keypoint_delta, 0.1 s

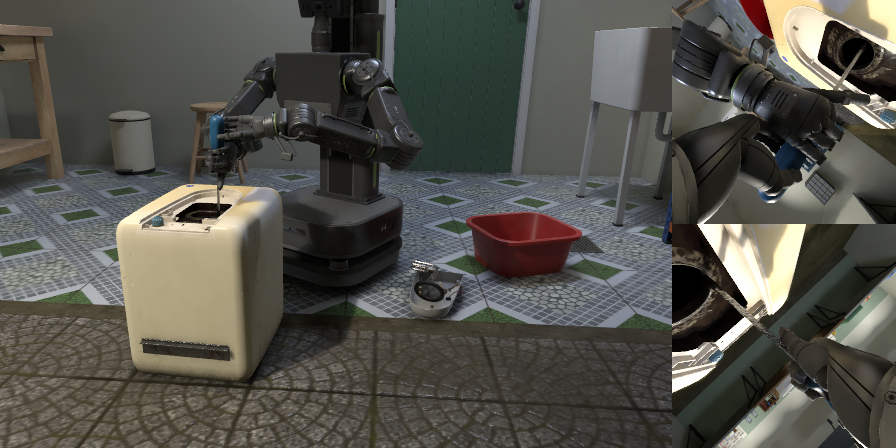R -326 274 1252, -82 5 -57, 57 17 -81, 0, tips 54 81 66, 19 39 47, 4 35 66, -9 34 65, -25 45 69. L -279 203 1268, -82 -1 -57, 56 -20 -81, 25, tips 14 -20 104, 18 -60 106, 4 -57 105, -11 -53 102, -23 -53 92. Base. Camera 779, 0 31 95, 100 0 0

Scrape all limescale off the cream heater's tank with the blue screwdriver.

R508499512500500498501500498t500500501i500502500m500500496r500500497l500499499 L504501507491503511508498487t496460479i498530487m500512496r500503499l500501500 B500500500
